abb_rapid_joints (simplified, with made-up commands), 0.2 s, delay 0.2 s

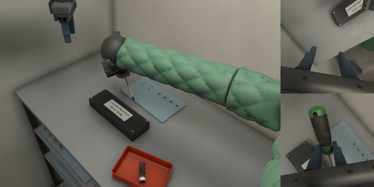R joints 73 34 -88 95 42 -67 41, 920 -91 147, 58 2 -81, 41 -87 26, 26. L joints 80 27 -78 79 79 -95 -31, 921 91 281, 0 0 -100, -99 -14 0, 52. Torso joints 842. Base. Camera 208 -237 698, 74 8 -67, 14 -99 4
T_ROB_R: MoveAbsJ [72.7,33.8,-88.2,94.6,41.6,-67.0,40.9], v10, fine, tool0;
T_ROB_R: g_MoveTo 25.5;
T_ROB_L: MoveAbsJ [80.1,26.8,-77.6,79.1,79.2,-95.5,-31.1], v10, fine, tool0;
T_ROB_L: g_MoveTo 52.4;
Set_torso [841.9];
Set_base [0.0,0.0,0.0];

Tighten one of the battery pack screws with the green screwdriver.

T_ROB_R: MoveAbsJ [66.5,26.8,-88.0,98.8,5.2,-81.5,73.9], v200, fine, tool0;
T_ROB_R: g_MoveTo 0.2;
T_ROB_L: MoveAbsJ [79.8,26.6,-75.4,82.6,78.9,-98.3,2.4], v100, fine, tool0;
Set_base [0.0,-0.1,0.0];
